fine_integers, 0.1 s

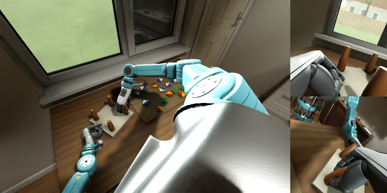R 415 -350 847, -1 0 -100, -3 100 0, 18, tips 17 30 124, 21 64 125, 4 64 125. L 484 -204 811, 17 -87 -46, -98 -11 -16, 0, tips 21 -44 80, 17 -50 125, 6 -43 74. Base. Head -57 47. Camera 101 -68 1385, 37 -58 -73, -84 -54 0
41548,-35026,84728,436,-31338,-61,1848,1742,3048,12412,2063,6440,12492,414,6352,12471,48449,-20438,81091,16176,-15968,11491,0,2088,-4422,8039,1682,-5002,12517,622,-4331,7425,0,0,0,-10032,8127

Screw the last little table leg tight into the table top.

41718,-34912,84527,-4552,-31042,-23,364,1841,5900,11223,2005,4639,11865,471,5474,12154,48654,-19931,79963,16402,-16000,11302,0,2155,-4474,8070,1374,-5950,12631,623,-4331,7415,-2,-9,-2,-10027,8127
